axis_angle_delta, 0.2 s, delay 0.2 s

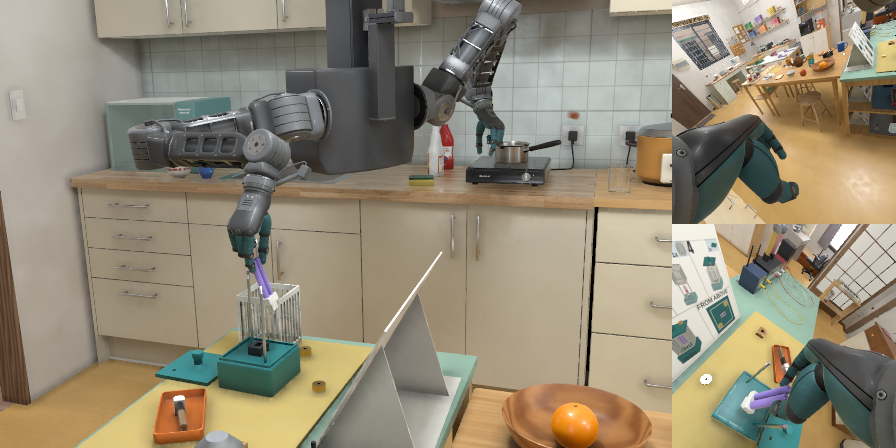R 325 -527 256, -12 12 -99, 45 -88 -16, 12, tips 15 27 124, 15 64 125, 6 45 64, -10 42 56. L -17 546 332, -2 -17 -98, -99 17 -1, 23, tips 15 -20 124, 15 -73 125, 7 -43 74, -10 -40 66. Base. Camera 1470 -1203 644, -77 59 -23, 61 79 -3

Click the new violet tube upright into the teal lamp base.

right position: -1.5 -3.8 -4.3; rotation: 0.80 -0.59 0.06 5.0; gripper: 0.0; thumb: 0.1 0.9 -0.2; index: 0.1 -0.8 -0.2; middle: 0.0 0.0 0.0; ring: 0.0 -0.1 0.0
left position: 0.0 0.0 0.0; rotation: -0.28 0.93 -0.25 0.1; gripper: 2.3; thumb: 0.0 0.0 0.0; index: 0.0 0.0 -0.1; middle: 0.0 0.0 0.0; ring: -0.1 0.0 0.0
base: 0.0 0.0 0.0
